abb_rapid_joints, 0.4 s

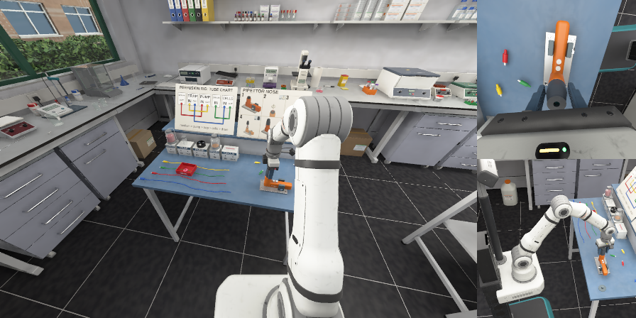R joints 1 31 101 0 48 -92, 600 -11 955, 0 1 -100, -100 -1 0, 45. Torso joints 505. Base. Head 0 40. Camera 9 150 1546, 77 0 -64, 0 -100 0
MoveAbsJ [1.3,31.1,100.9,0.4,47.9,-92.1], vmax, fine, tool0;
g_MoveTo 45.4;
Set_torso [505.0];
Set_base [0.0,0.0,0.0];
Set_head [0.0,39.9];

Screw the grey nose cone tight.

MoveAbsJ [1.3,31.0,100.8,0.4,47.9,-91.9], vmax, fine, tool0;
g_MoveTo 27.1;
